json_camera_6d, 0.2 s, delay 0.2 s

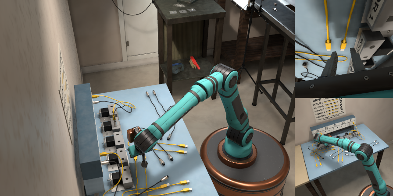R -52 282 1690, -19 41 89, -91 27 -32, 32. Base. Camera 1283, -4 -81 -59
{"arm": {"position": [-0.052, 0.282, 1.690], "rotation": [0.373, 0.870, -0.322, -0.908, 0.270, -0.322], "gripper": 0.032}, "base": [0.000, 0.000, 0.000]}

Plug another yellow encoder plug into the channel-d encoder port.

{"arm": {"position": [-0.052, 0.284, 1.694], "rotation": [0.372, 0.873, -0.316, -0.910, 0.276, -0.308], "gripper": 0.032}, "base": [0.000, 0.000, 0.000]}
